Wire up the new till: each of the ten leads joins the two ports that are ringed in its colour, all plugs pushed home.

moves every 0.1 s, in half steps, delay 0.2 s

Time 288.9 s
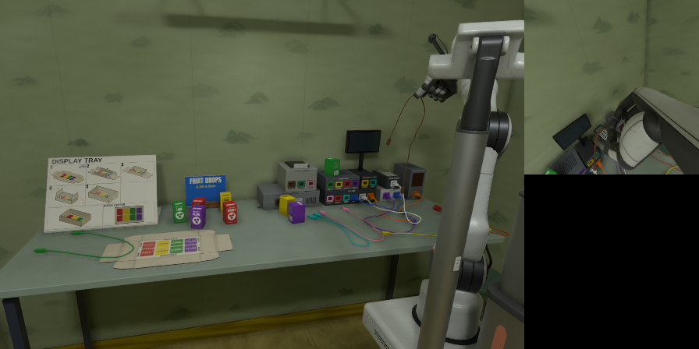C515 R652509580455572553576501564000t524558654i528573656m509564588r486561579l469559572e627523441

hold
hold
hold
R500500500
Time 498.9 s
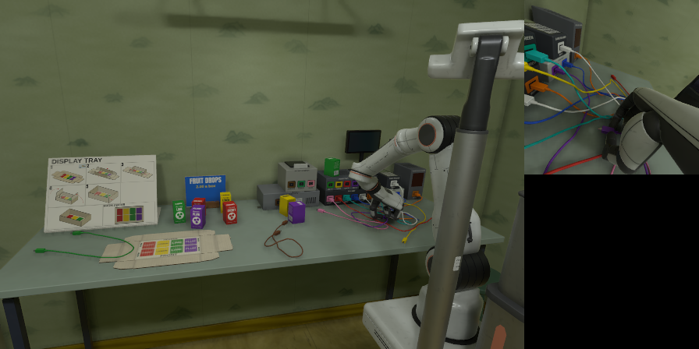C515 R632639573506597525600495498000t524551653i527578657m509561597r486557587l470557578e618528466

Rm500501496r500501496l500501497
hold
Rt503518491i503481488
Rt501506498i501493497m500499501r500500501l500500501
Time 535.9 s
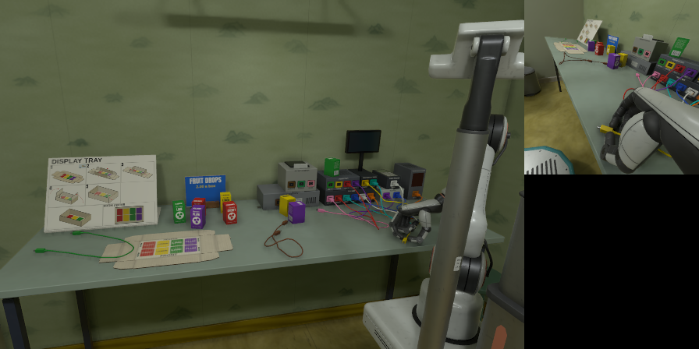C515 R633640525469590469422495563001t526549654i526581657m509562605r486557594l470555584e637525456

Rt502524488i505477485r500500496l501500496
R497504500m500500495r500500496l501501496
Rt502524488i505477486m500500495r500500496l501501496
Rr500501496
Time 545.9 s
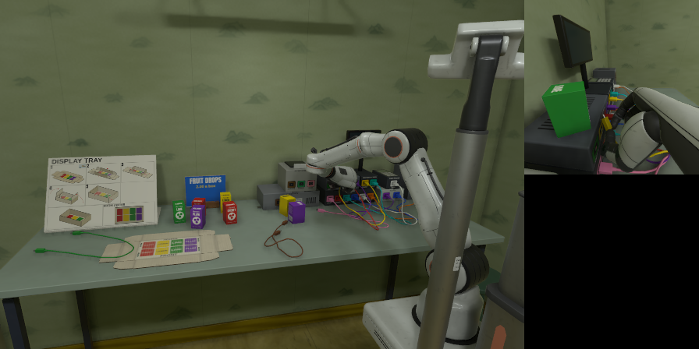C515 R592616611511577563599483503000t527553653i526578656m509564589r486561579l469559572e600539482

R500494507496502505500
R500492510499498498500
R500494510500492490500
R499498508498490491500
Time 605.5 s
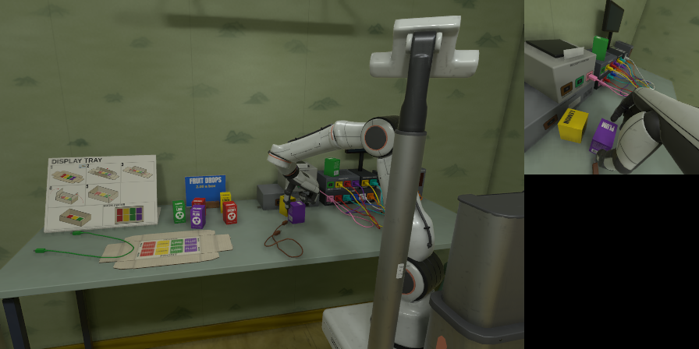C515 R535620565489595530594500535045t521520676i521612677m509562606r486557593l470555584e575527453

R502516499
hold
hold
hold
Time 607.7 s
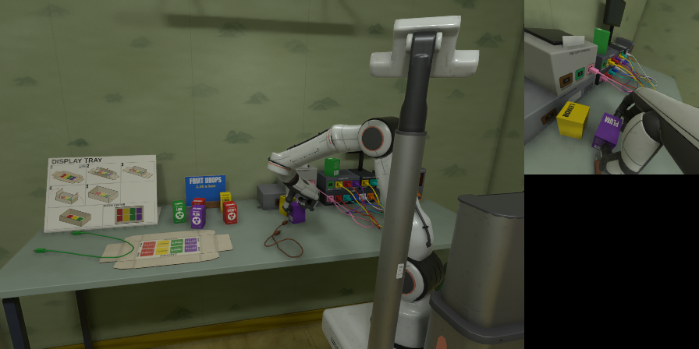C515 R535626565489595530593500535031t522529666i523602659m509561599r486557589l470556580e573528455

hold
Rm500501496r500501496l500501497
hold
hold
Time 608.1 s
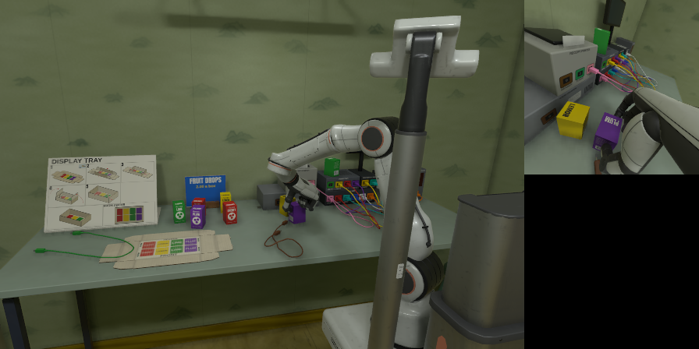C515 R535626566489595530594500535031t521529664i523603659m509561593r486558583l470558575e573528455

R508480491i501494498m500502498r499502499l500501499
R515466481500502500500
R531472464500508500500
R542490450500510500500r500502499
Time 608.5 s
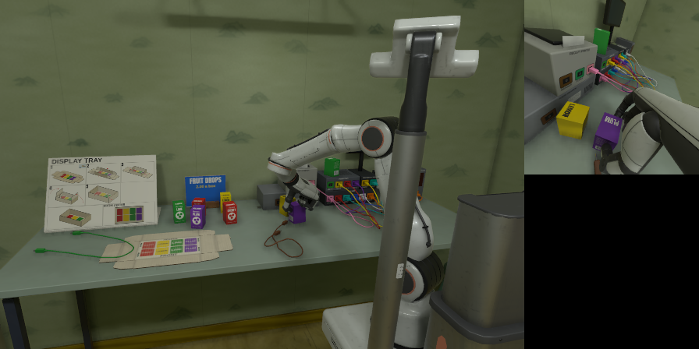C515 R536625565489595530593500535032t521529664i523603659m509563590r486559580l469559573e574528454

R548496444500512500500
R546496442500512500500
R546498442500512500500
R549498442497512500500
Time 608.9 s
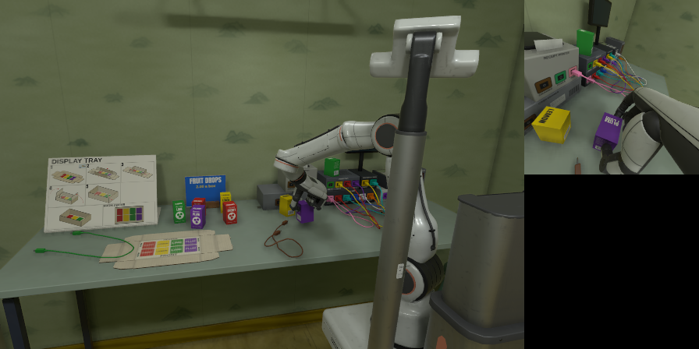C515 R544621556491595531596500529033t521529664i523603658m509564589r486561580l469560573e580525446

R549498445497512500500
R544502449499510498500
R536510458499508498500
R526518468497506500500
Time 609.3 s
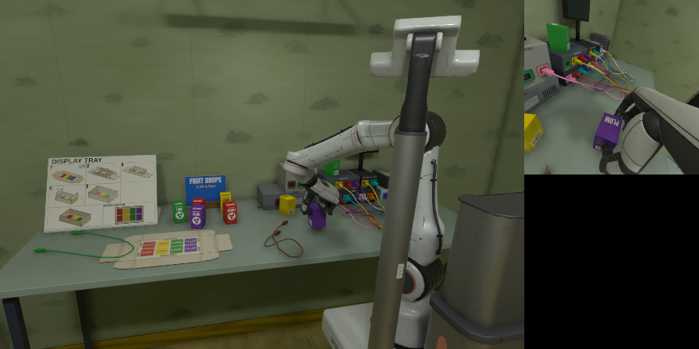C515 R554621544493595532598500521033t521529664i523603658m509564589r486561579l469560573e588523437

R517520482497504500500
R507518492
R502510499
R500502500500502500500
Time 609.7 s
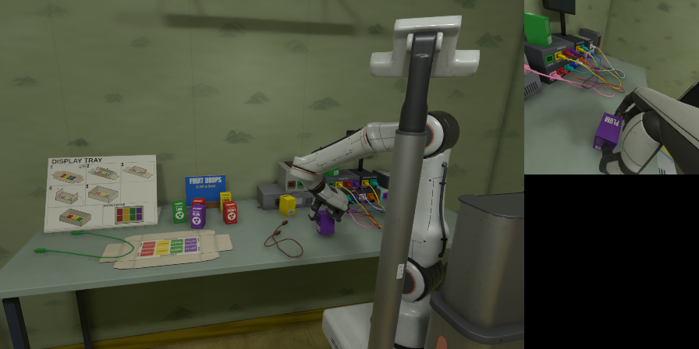C515 R560624537495595532599500517033t521529664i523603658m509564589r486561579l469560573e591523433

hold
hold
hold
hold
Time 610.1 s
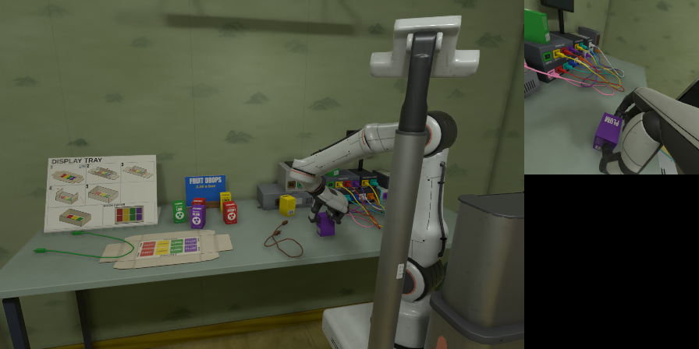C515 R560626536495595532599500516033t521529664i523603658m509564589r486561579l469560573e590523434

hold
R501500502
hold
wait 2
R502496499t501503500i500497500
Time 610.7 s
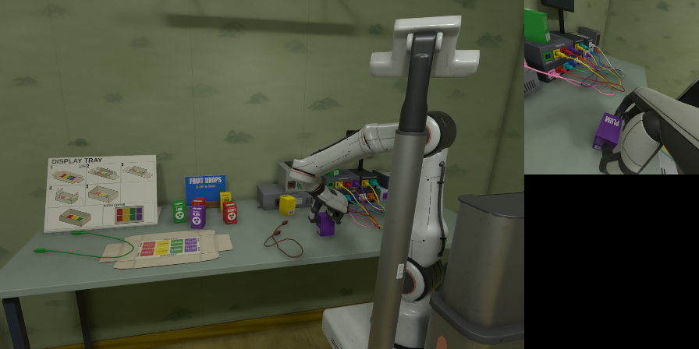C515 R560626537495595532599500516033t521529664i523603658m509564589r486561579l469560573e590523434

R502494499502498499500t500501500i500499500
Rt500499502i500501502
R500498497500500500500t499499503i499502504
R502496499t499498505i499502505
R502492499t499498505i499502506
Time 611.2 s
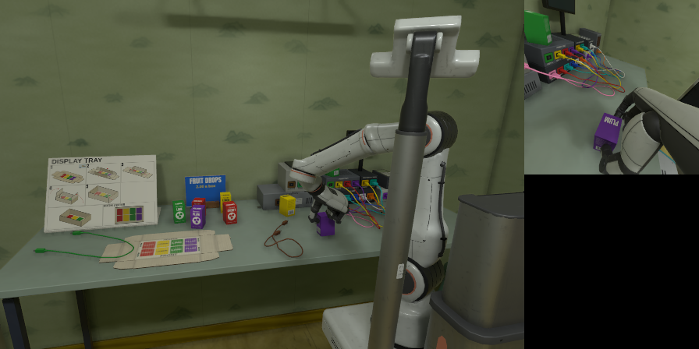C515 R560625537495595532599499517035t521528665i523604659m509564589r486561579l469560573e590523433

R502478499t500500503i500503507m500499502r500499502l500499502
R500466500t501499500i500502505m500499508l500500504
R502456499t501499498m500497511r500497508l500498505
R502454499m500498510r500498505l501497508
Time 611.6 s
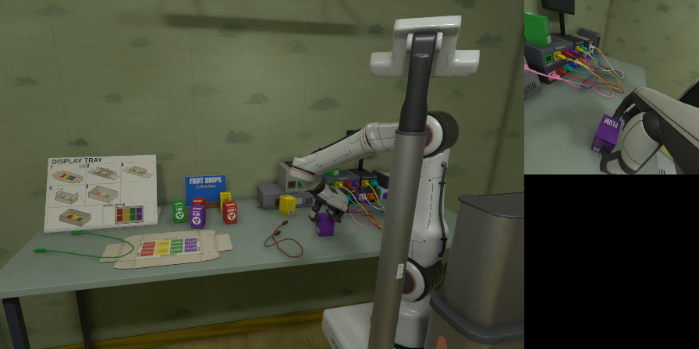C515 R560623537495595532599499516039t520526670i521607667m509564590r486561580l469559573e591523433

R503462500m500500508r500496506
R501478502r500497505l501499503
R501490502m500501503r500498504l501500503
Rr500500503
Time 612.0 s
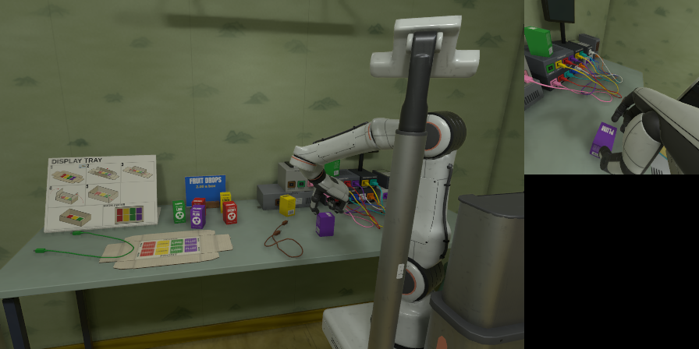C515 R560614536495595532599500517039t521525669i522608669m509561602r486557587l469556581e593522430

Rr500501502
Rr500501502l500499501
R498498501t500501498r500501502
R489498516500496500500t500504499i500496499r500501501
R478500537500490500500t500501498i500499498
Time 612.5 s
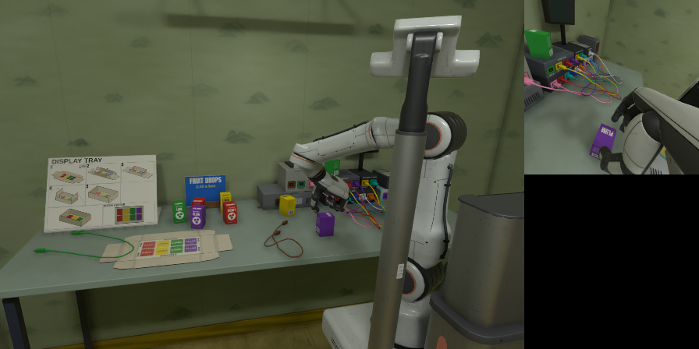C515 R560613537495595532599499516039t521525668i522608669m509562605r486556592l470556584e593522430

R465500559500486500500t500503500i500497499
R455498572500482500500t500499499i500502499
R449498579500480500500i500501499
R449498579501480502500t500498499
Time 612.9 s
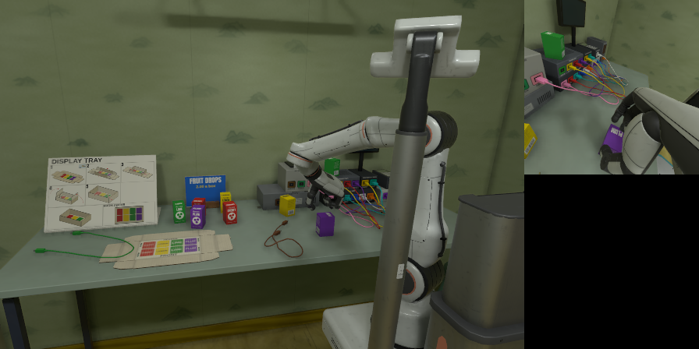C515 R555613544494595531597499523036t521527667i522606668m509562605r486557593l469555584e589523435

R449498582502480503500
R449496582502480503500
R453496576503480500500
R455496570503482500500
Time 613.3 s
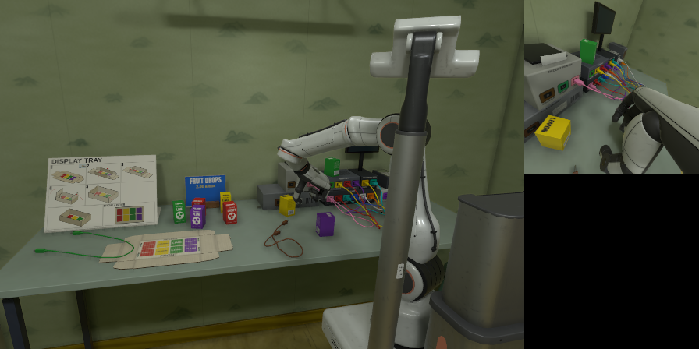C515 R543613561489595529593500536037t521526666i522607667m509562605r486557593l469555584e581525447

R460496560502484503500
R469496551502488503500
R478496537504490502500
R484498525504492502500
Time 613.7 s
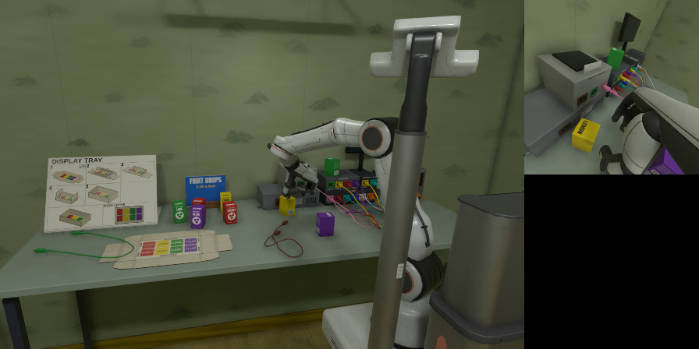C515 R533613577485595527588500548037t521526666i522607667m509562605r486557593l469555584e574529457

R492496513
hold
hold
R503498498500500500500
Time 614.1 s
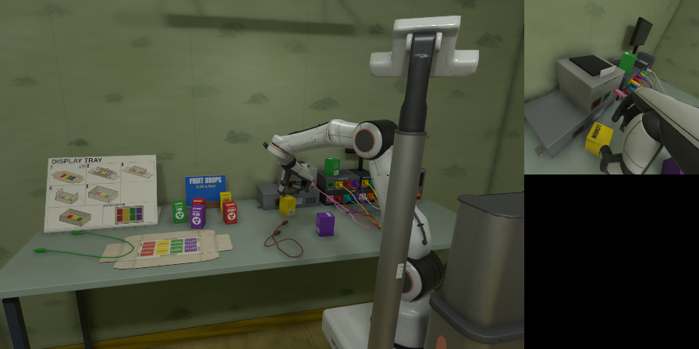C515 R529613583484595527585500553037t521526666i522607667m509562605r486557593l469555584e572531461

hold
hold
hold
hold
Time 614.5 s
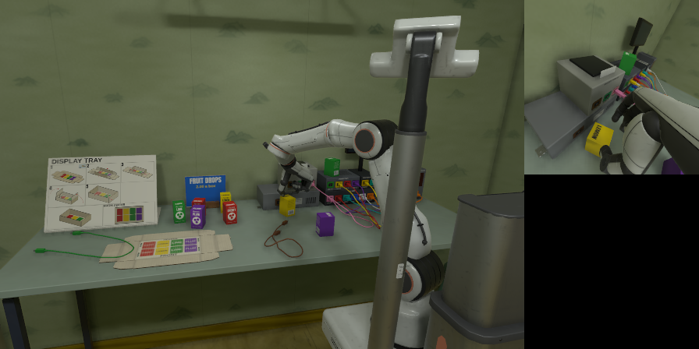C515 R529613583483595527585500553037t521526666i522607667m509562605r486557593l469555584e572531461

R502498496
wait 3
R495512506501504502500
R491530514501506502500
R493544510500504500500
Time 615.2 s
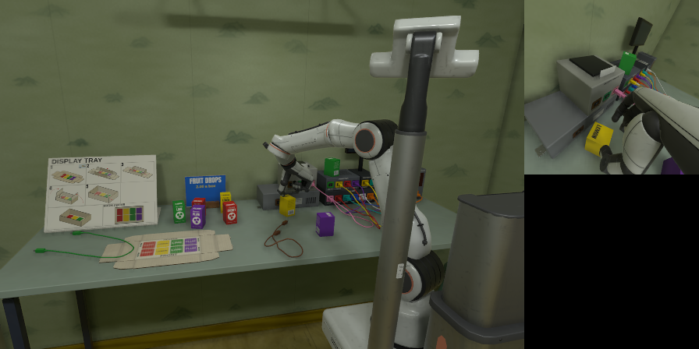C515 R529613583483595527585500553037t521526666i522607667m509562605r486557593l469555584e572531461

R498544504
R502538499
R503530498
R503514498
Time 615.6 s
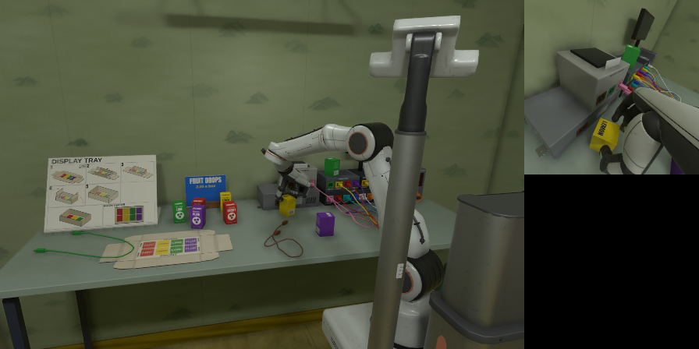C515 R527621585484595528586500550037t521526666i522607667m509562605r486557593l469555584e568533465

hold
hold
R502498499
Rt501502495i501497495
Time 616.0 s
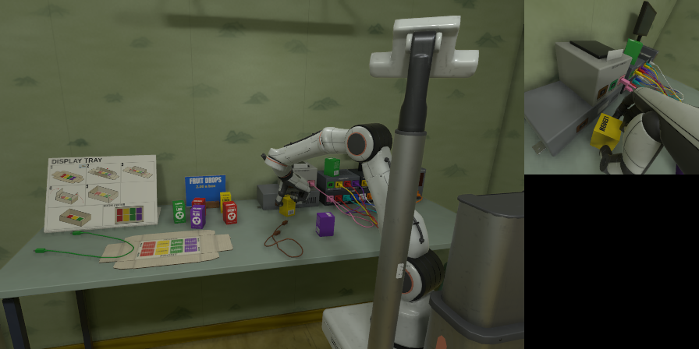C515 R527626585484595528586500550037t521526666i522607667m509562605r486557593l469555584e568534466

Rt501505491i501495491
Rt501505491i501496491
Rt501504494i501496495
Rt501503497i501496498
Rt501503498i501495499
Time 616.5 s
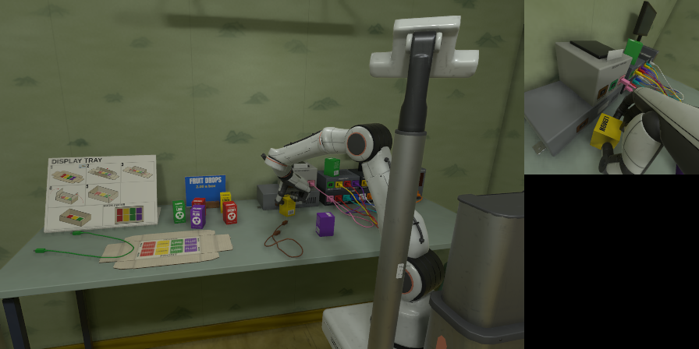C515 R527626585484595528586500550030t522531658i523602658m509562605r486557593l469555584e568534466

Ri500501500
Rt500499502i500499499
Rt500501502i501496499m500500498r499500499l501501499
Rt500504501i501493498m500500495r500500496l501501496
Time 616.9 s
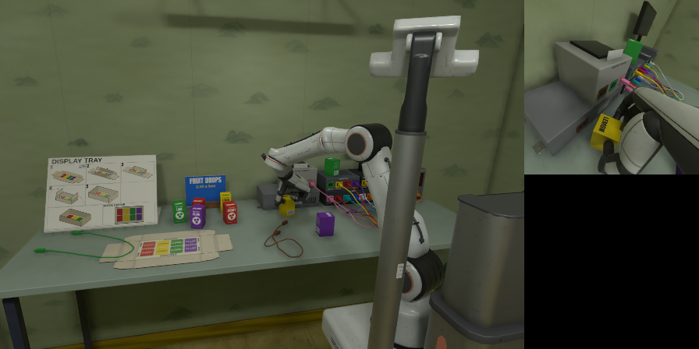C515 R527626585484595528586500550026t523533654i524599657m509562605r486557593l469555584e568534466

Ri501494498
Rt501506497i501495498m500500495r500500496l501501496
Rm500500496r500500496l501501496
Rm500500496r500500496
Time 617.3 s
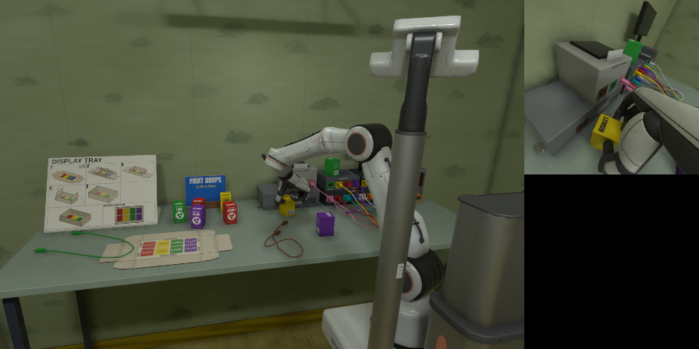C515 R527626585484595528586500550025t523533656i524597656m509562601r486557590l470556581e568534466

Rm500500496r500501496l500501497
Rt500505499m500500496r500501496l500501497
Rm500500496r499501496l500501497
Rm500500496r499501497l500501497
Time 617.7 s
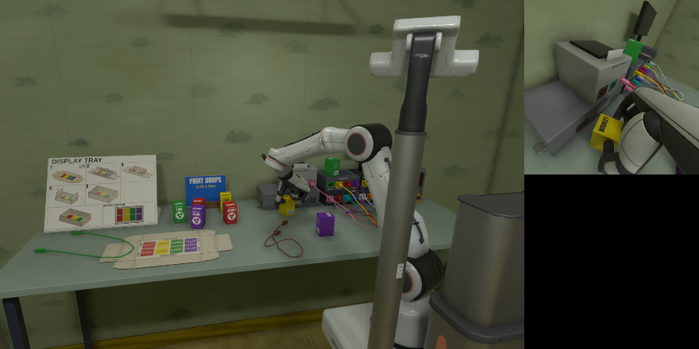C515 R527626585484595528586500550025t523533655i524597656m509562596r486557585l470557577e568534466

hold
Rm500501497r500502498l500501498
hold
R503494498
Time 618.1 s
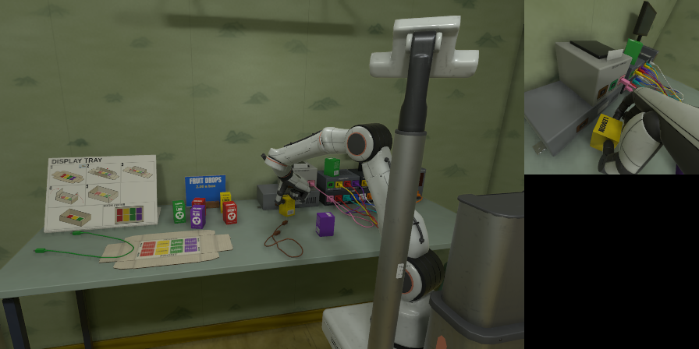C515 R527626585484595528586500550025t523533655i524597656m509562591r486558581l469559574e568534466

R511480494t501505499m500501500r499502499
R522468489
R540474477
R559488468500498500500
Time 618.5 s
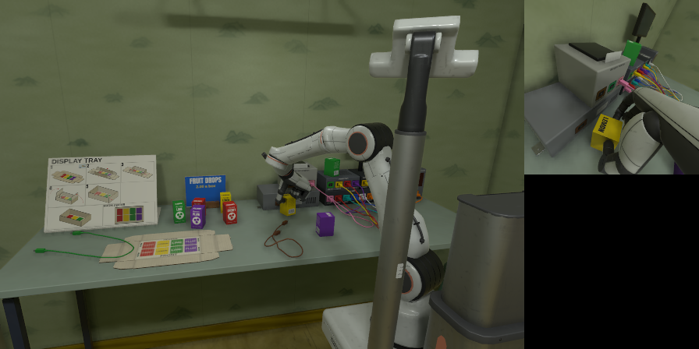C515 R528623585484595528586500551026t523533655i524597656m509564589r486560580l469559572e569533465

R568496464
R567496462
R567498462500498500500
R567498462
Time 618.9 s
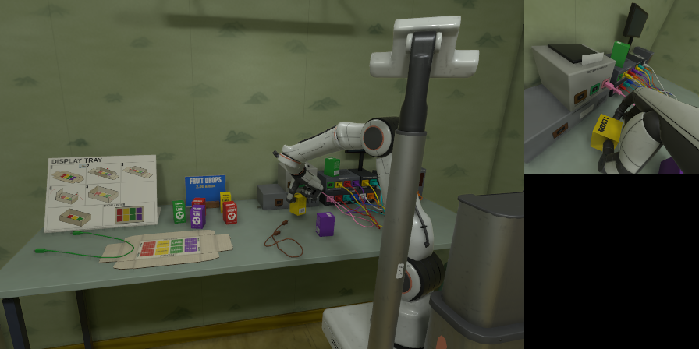C515 R540621578483595528586500552026t523533655i524597656m509564589r485561580l469560572e576528457

R568498464
R562498466499498498500
R549508472
R534518479
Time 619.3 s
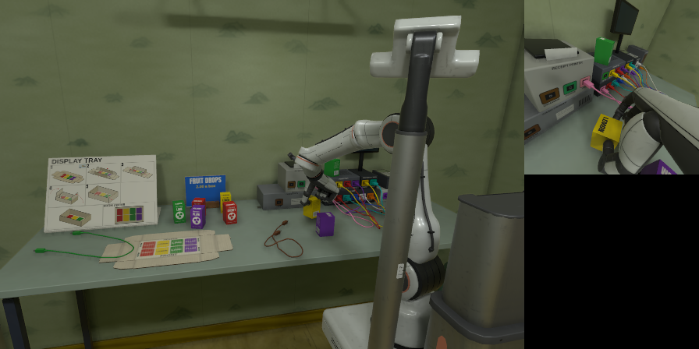C515 R553621571482594528585500553026t523533655i524597656m509564589r485561580l469560572e584524447

R519522488
R506518495
R502510499
hold
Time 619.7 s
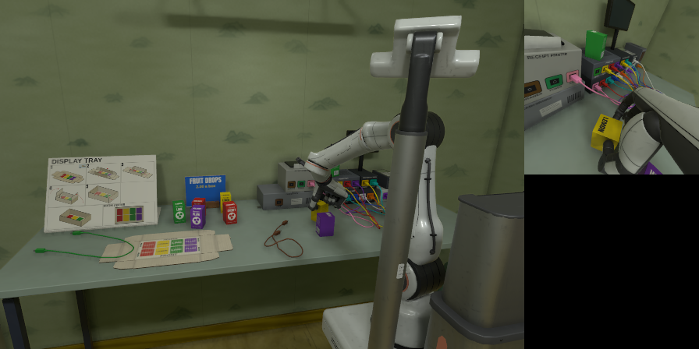C515 R561625567483595527584500554026t523533655i524597656m509564589r485561580l469560572e587523442

hold
R500504500t500503499i500497499
Rt499500500i500499500
R500504500t500499500i500501500
Rt500498500i500502500
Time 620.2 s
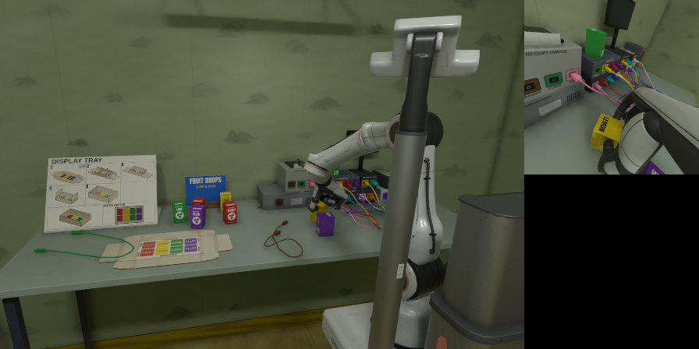C515 R560626567483595527585500553026t523533655i524597656m509564589r485561580l469560572e587524443

R502498499t500498500i500503500
R502490499t499497502i499503501
R502476499
R502462499t500499501i499501502m500498507r500498506l501497504
